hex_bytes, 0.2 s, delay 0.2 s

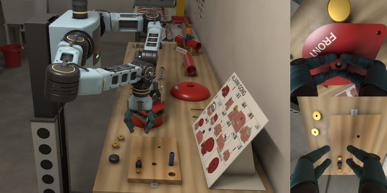R 3 614 1072, 0 100 0, 100 0 -2, 38, tips 19 -27 131, 19 27 131, -19 27 131, -19 -27 131. L 37 656 1347, 1 100 0, 68 0 74, 5, tips 19 10 107, 19 -11 107, -19 -6 108, -19 5 107. Base. Camera 733, 2 41 91, 100 -4 0

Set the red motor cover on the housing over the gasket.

800800800800800800A8B8008008008008008008008008008008008008067FF823800800800FFF800800800800800800800800800800800800800800800
